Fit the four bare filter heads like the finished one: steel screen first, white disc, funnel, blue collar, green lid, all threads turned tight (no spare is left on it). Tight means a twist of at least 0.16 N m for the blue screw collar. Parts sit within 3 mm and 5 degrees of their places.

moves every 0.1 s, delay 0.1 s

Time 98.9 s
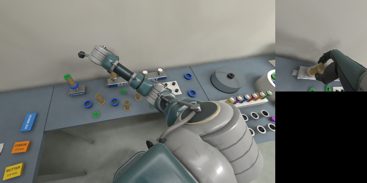C558 R459638379501600501517499598033t515521625i524568626m506570626r490543556l478541551e522615314 E462558

R500493499t500493500i500510500m500509500r500498504l500500502
R499487498t500488500i500515500m500513500l500499503
R497480496500498501500t500484500i500518500m500516500r500498507l501498506
R494477492499495502500t500486500i500515500m500514500r500500504
R489480486498490503500t500493500r500500504l500500503e502496504
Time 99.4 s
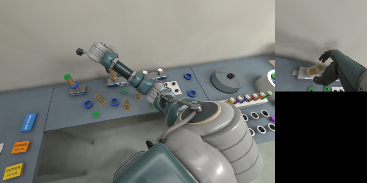C558 R457630377500600500514500599069t515504625i524588626m506588626r490541562l479539557e522614315 E462558

R484488481498485505500l500500502e505499501
R483494479498482506500r500500502
R483497479497482506500
R483499479497483506500r500499501l501500501
R482501479497483506500r500499501
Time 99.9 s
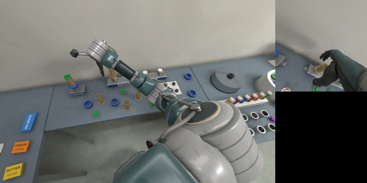C558 R448627367491599494484505599075t515502625i524592626m506592626r490541565l479539559e524615314 E462558

R483503480497482507500
R483504480497482507500
R483506480497482506500
R482507480497482506500
R482509479496483506500
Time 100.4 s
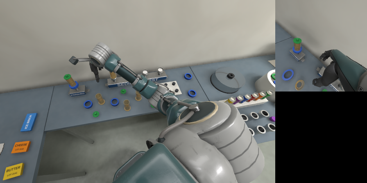C558 R439630357484597484453507588075t515502625i524592626m506592626r490540566l479539559e526617312 E462558

R482510479496483507500
R481512479497482507500
R481515479497482506500
R481519479497483506500
R480523478497483507500
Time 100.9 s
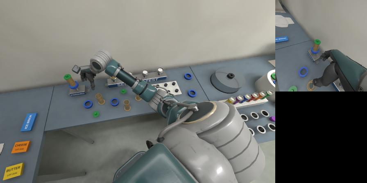C558 R429638346480594472427505568075t515502625i524592626m506592626r490540566l479539559e525620309 E462558

R480531478497484507500
R481538479498485506500
R485543482498489504500
R489543487499494502500
R494536492
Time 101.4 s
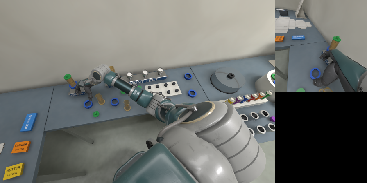C558 R420658337480591463413501549075t515502625i524592626m506592626r490540566l479539559e522623303 E462558

R497526496
R499514498
hold
hold
hold
